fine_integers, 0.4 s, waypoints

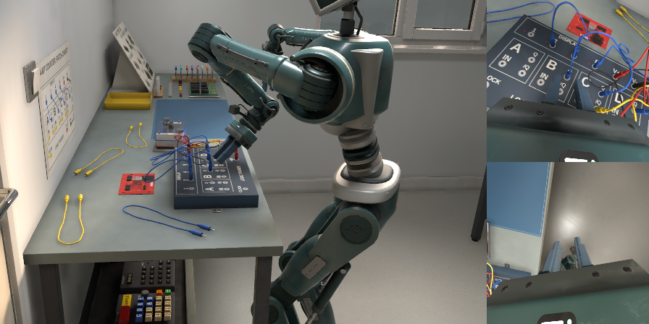R 387 -430 186, 13 -10 -99, -57 -82 1, 26. L 355 85 80, 51 49 -71, 70 -71 0, 26. Base. Camera -238 1402 628, 34 -87 -36, -93 -38 4
38710,-43020,18594,29409,-9136,2326,2567,35498,8478,8018,-24641,-10121,-10220,2633,0,0,0

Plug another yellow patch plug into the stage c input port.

38706,-43014,18592,29409,-9136,2329,2567,37982,12186,14740,-24447,-14425,-6027,2633,-7,3,1
